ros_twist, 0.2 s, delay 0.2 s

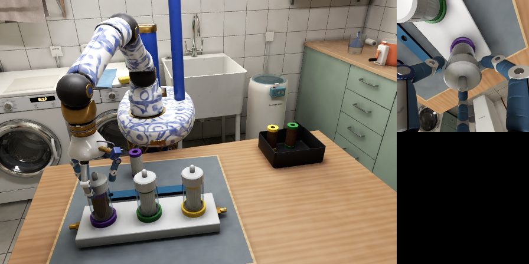R 624 -118 1031, 0 0 -100, 42 -91 0, 66, tips 0 -41 146, 36 21 146, -36 21 146. Base. Camera 1278 70 1507, -88 11 -47, 13 99 -2

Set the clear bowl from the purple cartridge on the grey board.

twist: {linear: {x: -0.002, y: -0.002, z: -0.002}, angular: {x: -0.01, y: -0.01, z: -2.13}}
gripper: {position: 0.067}
thumb: {thumb_x: 0.000, thumb_y: 0.000, thumb_z: 0.000}
index: {index_x: 0.000, index_y: 0.000, index_z: 0.000}
middle: {middle_x: 0.000, middle_y: 0.000, middle_z: 0.000}
cmd_vel: {linear: {x: 0.000, y: 0.000}, angular: {z: 0.00}}
